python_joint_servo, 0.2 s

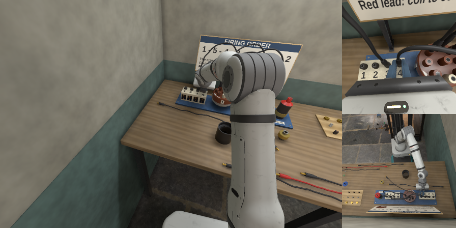R joints -14 35 88 -40 22 54, 780 129 102, 66 -8 -75, -12 -99 0, 13. Torso joints 362. Base. Camera 6 167 598, 71 15 -68, 21 -98 0
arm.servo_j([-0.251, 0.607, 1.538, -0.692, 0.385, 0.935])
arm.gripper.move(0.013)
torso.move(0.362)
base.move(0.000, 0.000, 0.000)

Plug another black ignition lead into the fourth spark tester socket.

arm.servo_j([-0.252, 0.604, 1.537, -0.681, 0.392, 0.925])
arm.gripper.move(0.028)
